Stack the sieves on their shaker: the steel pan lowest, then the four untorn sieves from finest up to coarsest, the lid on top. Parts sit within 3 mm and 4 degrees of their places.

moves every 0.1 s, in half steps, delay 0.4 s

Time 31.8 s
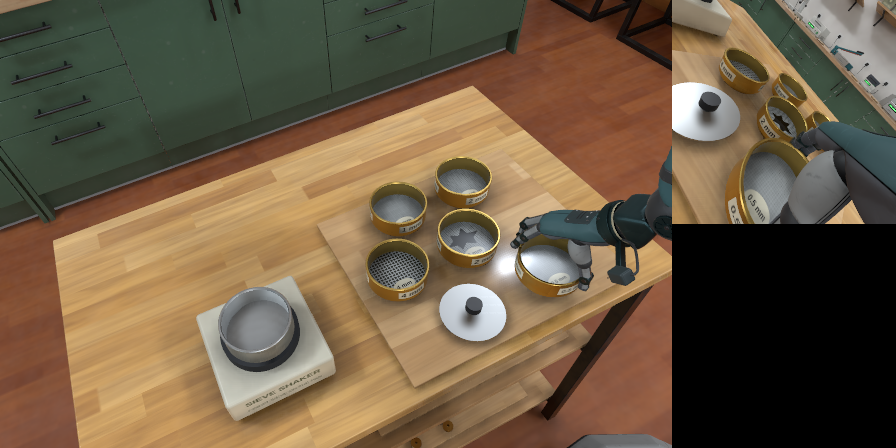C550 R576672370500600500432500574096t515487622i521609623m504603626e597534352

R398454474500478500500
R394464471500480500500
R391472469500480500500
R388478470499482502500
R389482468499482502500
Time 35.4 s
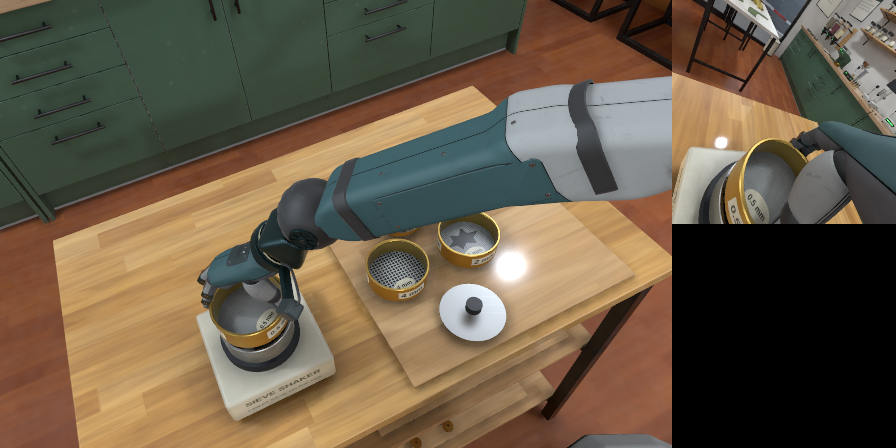C550 R459653340500600500403500524096t515487622i521608623m504603626e565562318

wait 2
R500502500t500507502i499494502m501496500
Rt500501500i500500501m500500501
Rt500498499i500502499m500502500
R500500500t500495498i500503498m500504499
Rt500493496i500507495m500511493
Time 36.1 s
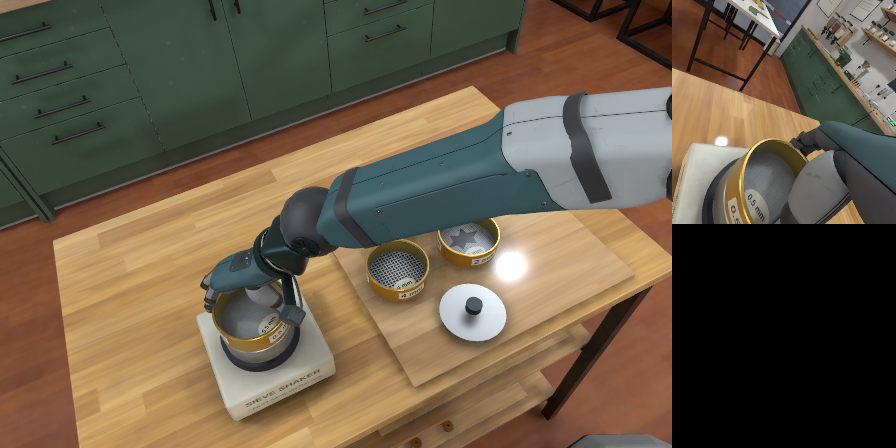C550 R459655340500600500403500524096t515487622i521608623m504603626e565564318

R500496500t500492496i500506496
R502488501t500497498i500503498
R503476499m500503499
R503458499
R502442504m500501500
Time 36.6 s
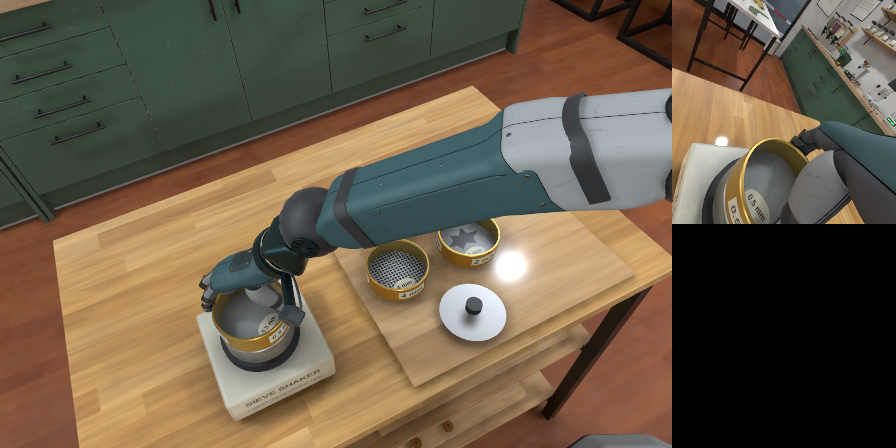C550 R459655340500600500403500524096t515481619i522613620m504609624e565565318

R519434522500504500500
R538434544500508500500
R555452565500512500500
R563476575499514497500
R566500582499514497500
